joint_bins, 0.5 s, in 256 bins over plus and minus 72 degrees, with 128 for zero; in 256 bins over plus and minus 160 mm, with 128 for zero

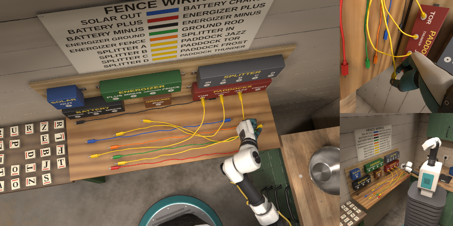R joints -5 31 126 -11 -82 -29, 393 -452 116, 8 -84 -54, 94 25 -25, 2, tips 16 35 125, 16 58 126, 7 45 62, -10 43 56, -22 42 51. Torso joints 428. Base. Camera 264 -35 1293, 25 -10 -96, -36 -93 0

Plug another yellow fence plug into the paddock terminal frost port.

128 175 120 193 144 132 0 128 127 128 128 129 128 128 128 128 128 128 128 128 128 128 128 128 128 128
